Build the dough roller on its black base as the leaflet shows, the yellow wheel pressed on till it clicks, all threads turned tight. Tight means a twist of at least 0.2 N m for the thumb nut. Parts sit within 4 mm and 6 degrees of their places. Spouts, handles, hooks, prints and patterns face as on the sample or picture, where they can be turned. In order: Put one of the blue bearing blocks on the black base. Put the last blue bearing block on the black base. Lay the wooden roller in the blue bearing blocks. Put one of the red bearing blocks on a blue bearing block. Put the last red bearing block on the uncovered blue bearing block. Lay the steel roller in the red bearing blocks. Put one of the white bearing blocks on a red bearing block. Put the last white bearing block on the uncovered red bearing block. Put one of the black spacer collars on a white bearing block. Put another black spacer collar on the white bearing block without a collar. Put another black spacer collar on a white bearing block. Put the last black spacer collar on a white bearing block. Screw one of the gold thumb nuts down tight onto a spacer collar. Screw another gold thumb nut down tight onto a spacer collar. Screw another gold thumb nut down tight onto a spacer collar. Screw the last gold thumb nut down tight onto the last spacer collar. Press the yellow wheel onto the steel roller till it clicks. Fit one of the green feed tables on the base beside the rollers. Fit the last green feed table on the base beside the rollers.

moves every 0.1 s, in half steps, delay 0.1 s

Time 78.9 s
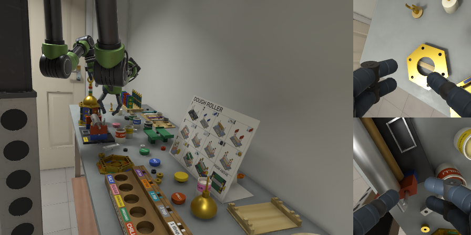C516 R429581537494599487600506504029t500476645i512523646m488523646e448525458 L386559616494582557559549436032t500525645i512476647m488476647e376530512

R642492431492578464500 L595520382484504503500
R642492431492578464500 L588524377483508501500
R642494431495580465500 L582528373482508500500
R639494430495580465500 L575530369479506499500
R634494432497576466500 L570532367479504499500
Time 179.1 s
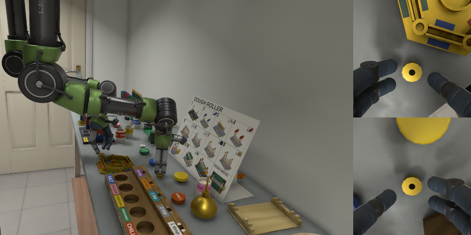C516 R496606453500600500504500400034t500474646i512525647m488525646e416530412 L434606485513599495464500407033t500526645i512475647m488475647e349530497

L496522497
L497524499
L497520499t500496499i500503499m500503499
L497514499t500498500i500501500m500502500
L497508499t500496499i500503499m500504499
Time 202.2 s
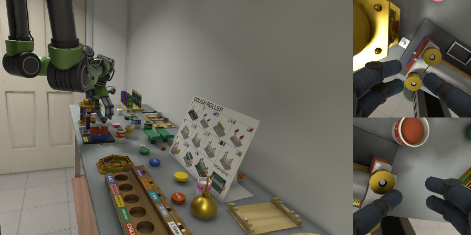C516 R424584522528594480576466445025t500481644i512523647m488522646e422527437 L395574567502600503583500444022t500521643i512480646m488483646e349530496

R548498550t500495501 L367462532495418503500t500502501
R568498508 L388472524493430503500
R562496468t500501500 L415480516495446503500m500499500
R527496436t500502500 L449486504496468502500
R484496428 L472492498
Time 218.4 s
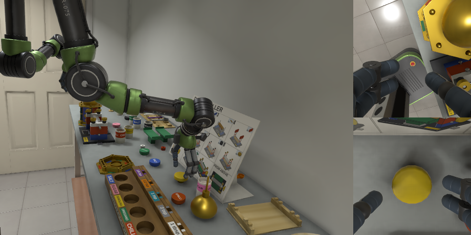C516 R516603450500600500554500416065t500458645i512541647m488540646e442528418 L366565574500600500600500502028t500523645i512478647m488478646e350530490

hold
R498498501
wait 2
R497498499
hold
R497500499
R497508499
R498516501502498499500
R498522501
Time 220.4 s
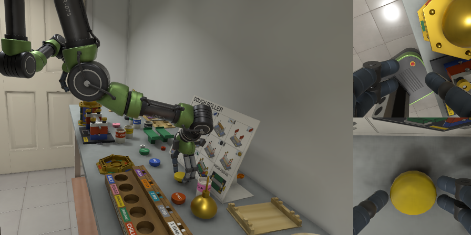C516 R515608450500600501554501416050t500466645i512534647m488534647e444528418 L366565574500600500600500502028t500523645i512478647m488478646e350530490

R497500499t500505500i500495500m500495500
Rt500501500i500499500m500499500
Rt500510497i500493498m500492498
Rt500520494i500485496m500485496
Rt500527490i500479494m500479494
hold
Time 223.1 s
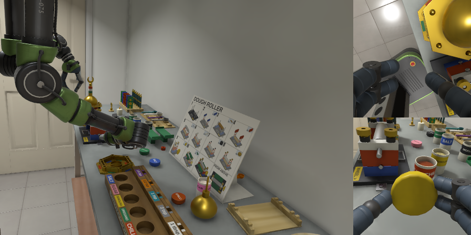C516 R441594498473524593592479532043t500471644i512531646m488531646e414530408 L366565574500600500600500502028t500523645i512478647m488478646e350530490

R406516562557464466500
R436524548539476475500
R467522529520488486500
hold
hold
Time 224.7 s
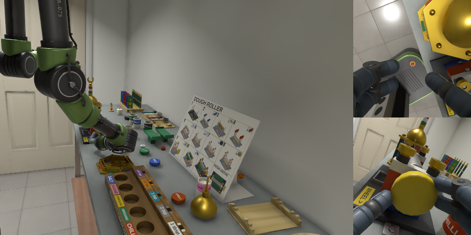C516 R424597512457499590578449537043t500471644i512531646m488531646e424530417 L366565574500600500600500502028t500523645i512478647m488478646e350530490

hold
hold
R496500506t500536484i500468489m500468488
R491500513t500542478i500463485m500462484
R488498521t500542478i500462485
R485498525i500462484
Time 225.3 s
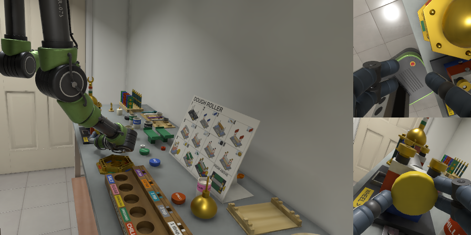C516 R423597514457499590578449536042t500472644i512531646m488531646e425530418 L366565574500600500600500502028t500523645i512478647m488478646e350530490

R486500527m500461484
R484500532t500542477i500462485m500462485
R484498532
R484498532
R486498531
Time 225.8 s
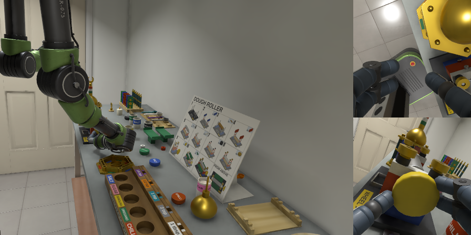C516 R422597515458499591579450536041t500473643i512532646m488532646e425530419 L367565573500600500600500502028t500523645i512478647m488478646e350530490

hold
hold
R492498521
R497498512
R501498506
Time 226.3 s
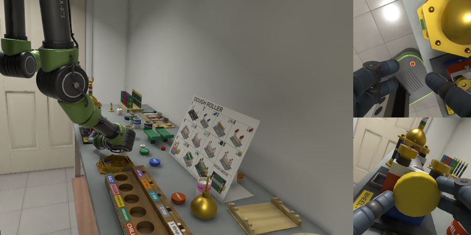C516 R422597515458499591579450535041t500474642i512533646m488533646e425530419 L367565573500600500600500502028t500523645i512478647m488478646e350530490

R501498502
R503498496
R504498494
R504498494
hold
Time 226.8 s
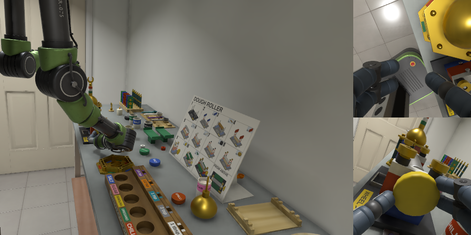C516 R423597515458499591578449536041t500474643i512532646m488532646e425530418 L366565574500600500600500502028t500523645i512478647m488478646e350530490

hold
hold
hold
hold
R501500497t500522492i500479495m500479495
R500500500t500501500i500499500m500499500
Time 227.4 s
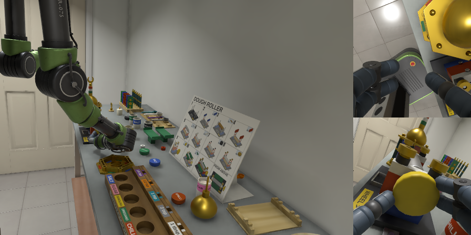C516 R423597514457499591578449536042t500474643i512532646m488532646e425530418 L366565574500600500600500502028t500523645i512478647m488478646e350530490

Rt500499500i500501500m500501500
Rt500498500i500502500m500503500
Rt500498500i500503500m500503500
R502498495t500498500m500503500
R510498480495500503500i500502500m500501500
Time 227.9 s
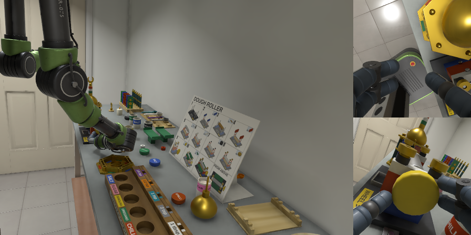C516 R423597514457499590578449537049t500469643i512536646m488536646e425530418 L366565574500600500600500502028t500523645i512478647m488478646e350530490

R521498461487500506500i500499500
R539494455467508515500t500499500i500499500
R551490463448516525500t500496501i500500501
R563486484430526531500t500495501
R570486502425534533500t500496501
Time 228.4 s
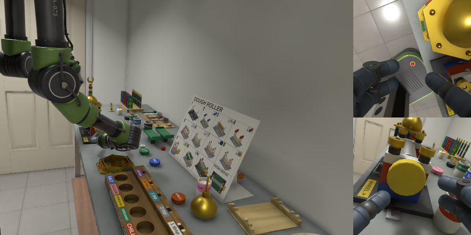C516 R430597508462515591585466541053t500466644i512536647m488536646e422530413 L366565574500600500600500502028t500523645i512478647m488478646e350530490

R574484520425540533500t500497501
R573484532427544532500
R571480544429548531500
R570480549430550531500
R569480553430554529500
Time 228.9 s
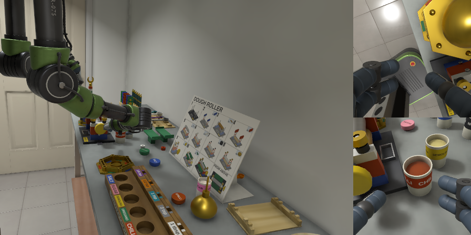C516 R446594513480555581598507520057t500463645i512537647m488536646e421530413 L366565574500600500600500502028t500523645i512478647m488478646e350530490

R569480556431556528500
R567478557433558527500
R567478557433558527500
R567478557435560526500
R565478558436562524500
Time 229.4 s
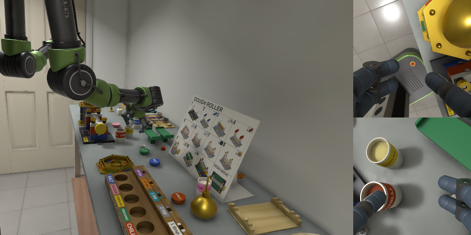C516 R462591525492586550592525472057t500463645i512537647m488536646e429529423 L366565574500600500600500502028t500523645i512478647m488478646e350530490

R565476558437564521500
R564476556438566518500
R563476554441566517500
R559476550445564515500
R548480541454554511500
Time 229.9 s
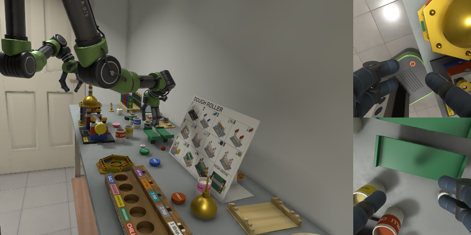C516 R476587536492599511564514424057t500463645i512537647m488536646e442523443 L366565574500600500600500502028t500523645i512478647m488478646e350530490

R536484529466542507500
R520490515481526502500
R509494505492512502500
hold
hold
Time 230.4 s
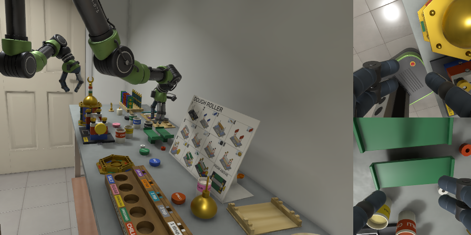C516 R482585541487599494544500410057t500462645i512537647m488536646e450515457 L366565574500600500600500502028t500523645i512478647m488478646e350530490

hold
R499498498
Rt500496501i500504500m500504501
Rt500479501i500520500m500520501
Rt500456495i500544495m500540496
Rt500447485i500551487m500554485
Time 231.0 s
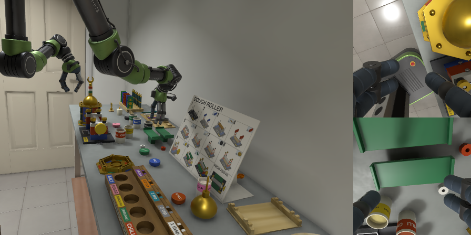C516 R482585541487599494544500410082t500449647i512549648m488549648e450515457 L366565574500600500600500502028t500523645i512478647m488478646e350530490

Rt500457480i500544481m500546481
Rt500476485i500526485
hold
hold
hold
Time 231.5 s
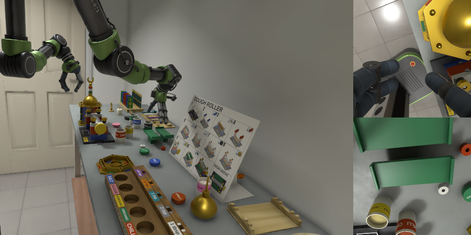C516 R482585541487599494544500410126t500398628i512602629m488602629e450515457 L366565574500600500600500502028t500523645i512478647m488478646e350530490

R500508496t500510507i500491505m500491505
R500518496t500513509i500487508m500487508
R500530496t500512509i500488507m500488508
R498538496t500510507i500489507m500489508
R499540498i500494504m500493504
R499538498t500507504i500495503m500492504
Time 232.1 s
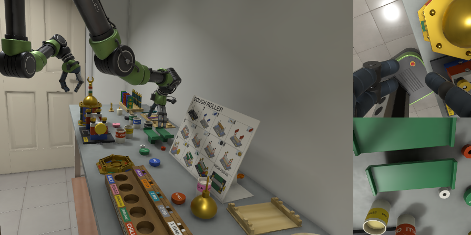C516 R482589541487599494544500410126t500412638i512588638m488588638e451514457 L366565574500600500600500502028t500523645i512478647m488478646e350530490

R501530497i500496503m500495503
R500524496t500503502i500496503
Rt500499500i500501500m500502499
Rt500510505i500493503m500494503
R499500498t500501501i500499501m500499501
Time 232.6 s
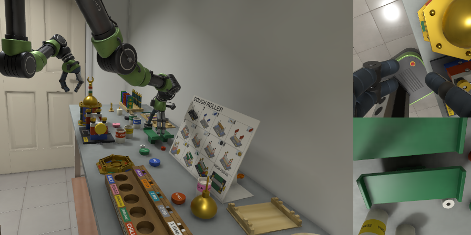C516 R482596541487599494544500410126t500418642i512582642m488581642e452513459 L366565574500600500600500502028t500523645i512478647m488478646e350530490

Ri500499501
Rt500496498
hold
R499504498
R499512498
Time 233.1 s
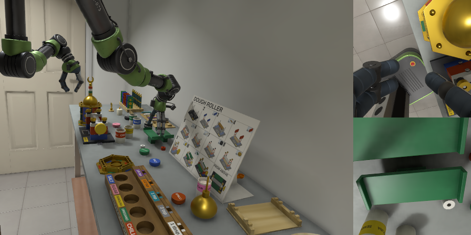C516 R482596541487599494544500410126t500419642i512581643m488580643e452513459 L366565574500600500600500502028t500523645i512478647m488478646e350530490

R499522498
R499526498
R499526498t500502501i500498501m500498501
R499518498
R499510498i500498501
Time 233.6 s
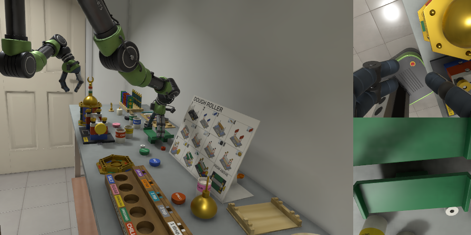C516 R482601541487599494544500410126t500419642i512580643m488580643e453511462 L366565574500600500600500502028t500523645i512478647m488478646e350530490

hold
hold
hold
Rt500505503i500494503m500494503
hold
Rt500506502i500495502m500495502
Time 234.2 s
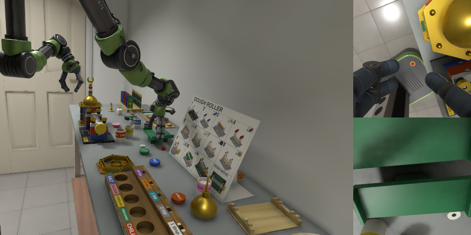C516 R482602541487599494544500410126t500422644i512577645m488578645e454510463 L366565574500600500600500502028t500523645i512478647m488478646e350530490

Rt500503501i500501500m500495501
Rt500505502i500496501m500497501
Rt500513505i500489504m500491503
Rt500522506i500482505m500485505
R500500496t500523506i500482505m500483505
Rt500523505i500482505m500482505
hold
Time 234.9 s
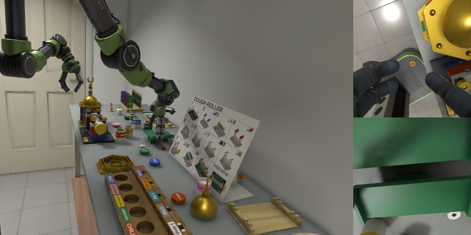C516 R482602541487599494544500410126t500427646i512573646m488573646e454510463 L366565574500600500600500502028t500523645i512478647m488478646e350530490

R498500496499502498500i500481505
hold
hold
hold
R499478498
R496454500
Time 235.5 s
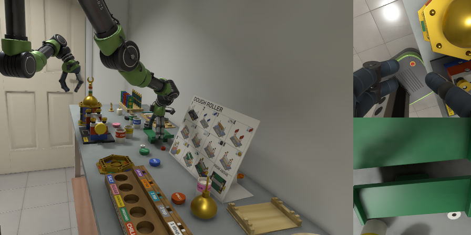C516 R482602541488599494543500410126t500427646i512573646m488573646e454510462 L366565574500600500600500502028t500523645i512478647m488478646e350530490

R473430508500500504500
R444420518499500507500
R414418529498502510500
R395424534497502508500
R379438535497500508500
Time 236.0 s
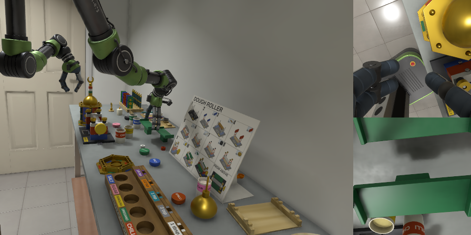C516 R474590544485599494543501410126t500427646i512573646m488573646e448515458 L366565574500600500600500502028t500523645i512478647m488478646e350530490

R370458533496500506500
R363482529
R362504525
R365530518501500497500
R375548512505498491500
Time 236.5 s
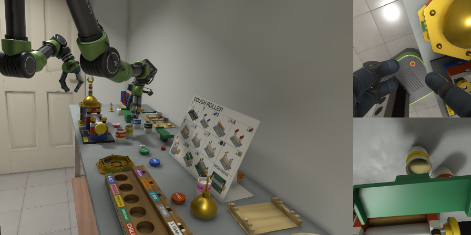C516 R447582552481598491542500409126t500427646i512573646m488573646e437517459 L366565574500600500600500502028t500523645i512478647m488478646e350530490

R394556501506498490500
R414552492505498491500
R434544482504498494500
R451532481
R470520483
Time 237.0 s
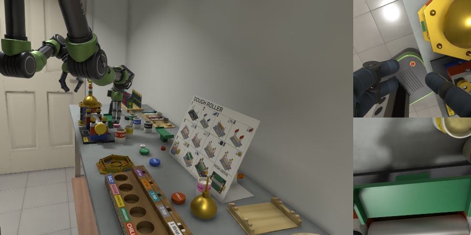C516 R426593553488599493543499410126t500427646i512573646m488573646e428520457 L366565574500600500600500502028t500523645i512478647m488478646e350530490

hold
hold
hold
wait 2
R500498496
hold
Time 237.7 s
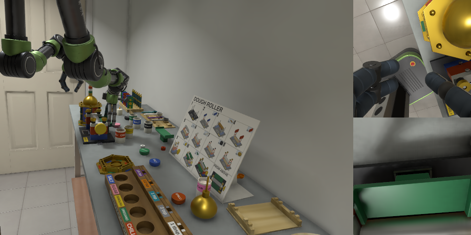C516 R422595551488599494544500410126t500427646i512573646m488573646e427521455 L366565574500600500600500502028t500523645i512478647m488478646e350530490

R502498495
hold
R500498496
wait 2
R499500498499500503500
R499504498
R499510498
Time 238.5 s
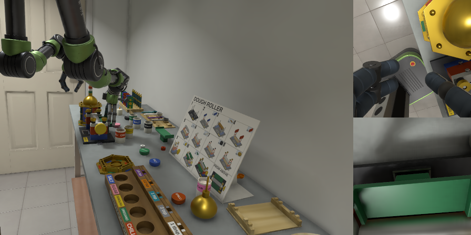C516 R422596551487599494544500410126t500427646i512573646m488573646e427521454 L366565574500600500600500502028t500523645i512478647m488478646e350530490

R499514498
R499516498
R499514498
hold
hold
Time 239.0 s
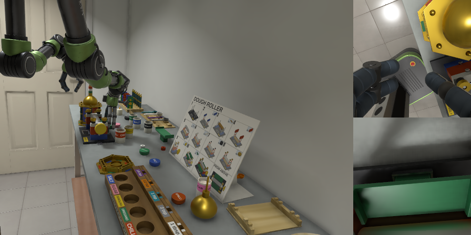C516 R422599551487599493544500410126t500427646i512573646m488573646e427520456 L366565574500600500600500502028t500523645i512478647m488478646e350530490

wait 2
Rt500511503i500491503m500491503
Rt500501500i500500501m500500501
Rt500499500i500501500m500502500
Rt500498500i500502499m500502499
R501498497t500497499i500502498m500503498
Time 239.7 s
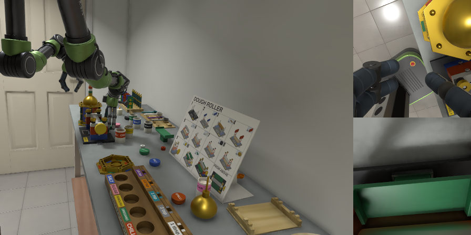C516 R422599551487599493544500410126t500426645i512576646m488575646e427520456 L366565574500600500600500502028t500523645i512478647m488478646e350530490

Rt500497499i500503498
Ri500502499m500504498
hold
Rm500501499
hold
R504482500t500497498i500502499m500502499
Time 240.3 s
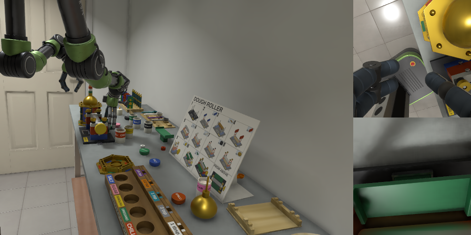C516 R422599551487599493544500410126t500422644i512578644m488579644e427520456 L366565574500600500600500502028t500523645i512478647m488478646e350530490

R511456504m500502499
R539442504502500499500
R579446503504498494500
R616462498506498490500
R641480493507498486500
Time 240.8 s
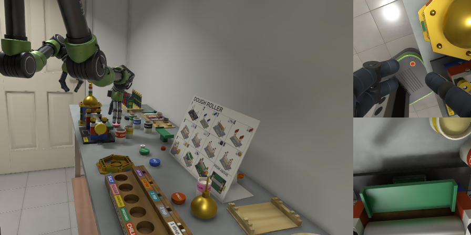C516 R430591552489599495544500410126t500419642i512580643m488580643e429520455 L366565574500600500600500502028t500523645i512478647m488478646e350530490

R652492490507500486500
R655500487506500484500
R657504486508502483500
R656506484508502483500
R654508485509502482500
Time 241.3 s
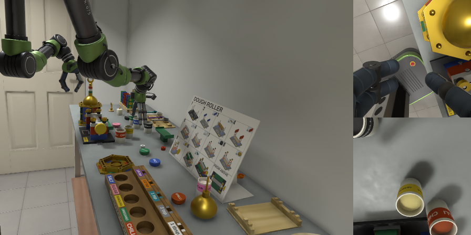C516 R463590550499600500544500410126t500419642i512580643m488581643e438519455 L366565574500600500600500502028t500523645i512478647m488478646e350530490

R652510486509502482500
R628520486509502482500
R592530490507500486500
R553532490504500489500
R524520495
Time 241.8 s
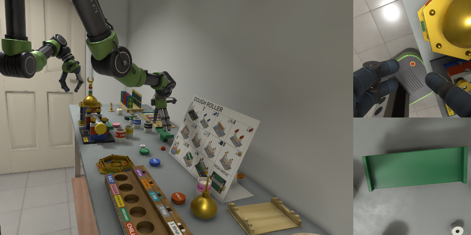C516 R490594547510599505543500410126t500419642i512580643m488581643e448516457 L366565574500600500600500502028t500523645i512478647m488478646e350530490

hold
hold
hold
hold
R501510497502500499500
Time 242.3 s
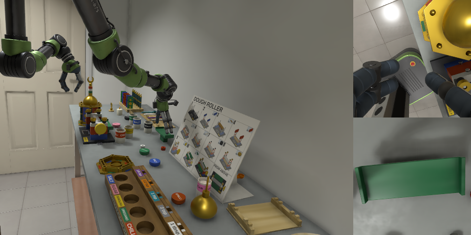C516 R492596547512599506543500410126t500419642i512580643m488581643e449515458 L366565574500600500600500502028t500523645i512478647m488478646e350530490

R499518498
R499526498
R499526498i500499500m500499500
R499522498t500505502i500495502m500495502
R498516496t500502501i500498501m500498501
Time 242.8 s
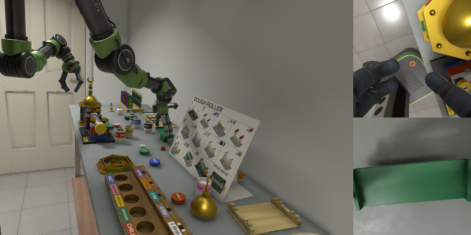C516 R492601547513599506543500410126t500419642i512579644m488580643e450514459 L366565574500600500600500502028t500523645i512478647m488478646e350530490

Rt500506503i500495502m500496502
Rt500513505i500490504m500491504
Rt500520506i500484505m500485505
Rt500502501i500498501m500497501
R501500497t500508503i500492503m500492503
Rt500517505i500485505m500485505
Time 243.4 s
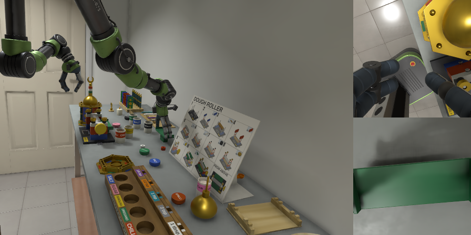C516 R492602547513599506543500410126t500426645i512574646m488574646e451513460 L366565574500600500600500502028t500523645i512478647m488478646e350530490

Rt500525506i500480505m500480505
Rm500481505
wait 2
R499478498
R492454497
R461434496499498498500
R422430490
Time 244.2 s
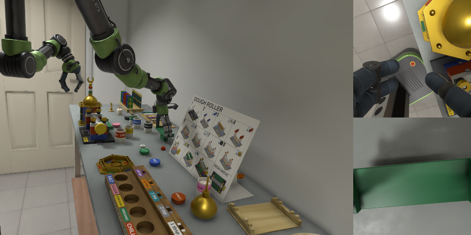C516 R492599548513599506543500410126t500427645i512572646m488573646e450514459 L366565574500600500600500502028t500523645i512478647m488478646e350530490

R388434489500498496500
R370440486
R361446486500498496500
R358450485
R358454485501498497500
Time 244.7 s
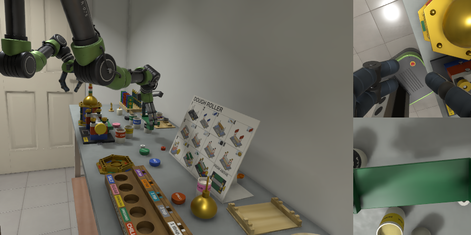C516 R470586546515599506544499410126t500427645i512572646m488573646e436523447 L366565574500600500600500502028t500523645i512478647m488478646e350530490

R357458483
R355462482502498499500
R353466479
R353468479502496499500
R354470476
